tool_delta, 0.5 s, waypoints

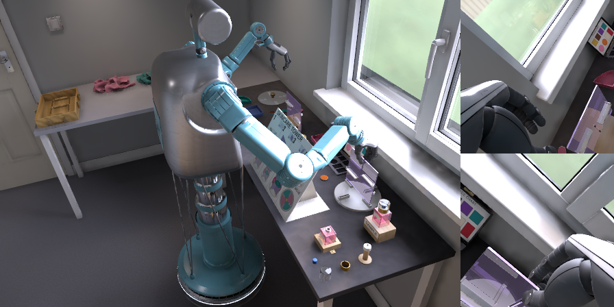R 439 910 1154, 0 100 2, 97 0 26, 0, tips 15 38 124, 21 52 125, 4 53 125. L 187 784 1800, 0 100 0, -99 0 13, 29, tips 15 -25 124, 21 -69 125, 4 -69 125. Base. Camera 1844, -5 58 81, 100 8 0

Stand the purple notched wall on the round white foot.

R497499510500499500501t501510497i499494498m500497499 L500500500500500500499t500500500i500500500m500500500 B500500500
